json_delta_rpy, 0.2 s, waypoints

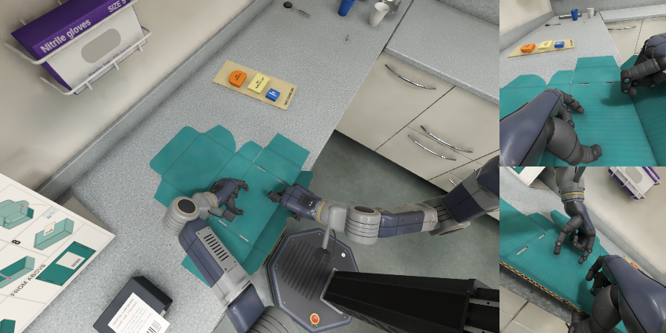R 385 -7 40, 25 0 -97, 97 0 25, 32, tips 16 14 108, 16 78 108, 6 43 74, -10 40 66, -21 39 59. L 497 37 16, -47 -18 -86, -34 94 -2, 40, tips 20 -10 125, 16 -86 126, 6 -43 71, -10 -40 63, -22 -40 56. Base. Camera 410 200 694, 18 -37 -91, -83 -55 6

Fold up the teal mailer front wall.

{"right": {"position": {"x": 33.2, "y": -0.2, "z": 14.1}, "rotation": {"roll": 0.0, "pitch": 0.1, "yaw": -0.1}, "grip": 0.30, "thumb": {"thumb_x": -0.1, "thumb_y": 3.0, "thumb_z": -1.8}, "index": {"index_x": -0.2, "index_y": 0.0, "index_z": -0.1}, "middle": {"middle_x": 0.3, "middle_y": 0.0, "middle_z": -0.2}, "ring": {"ring_x": 0.0, "ring_y": 0.0, "ring_z": 0.1}, "little": {"little_x": 0.2, "little_y": 0.0, "little_z": 0.1}}, "left": {"position": {"x": -2.6, "y": 1.3, "z": -10.5}, "rotation": {"roll": 0.9, "pitch": 0.4, "yaw": -0.1}, "grip": 0.52, "thumb": {"thumb_x": -4.0, "thumb_y": 6.9, "thumb_z": -0.2}, "index": {"index_x": -1.3, "index_y": -4.8, "index_z": -0.4}, "middle": {"middle_x": 0.0, "middle_y": -0.1, "middle_z": 0.2}, "ring": {"ring_x": 0.1, "ring_y": -0.2, "ring_z": 0.5}, "little": {"little_x": 0.6, "little_y": -0.1, "little_z": 1.1}}, "base": {"forward": 0.0, "left": -0.2, "turn_left": 0.0}}
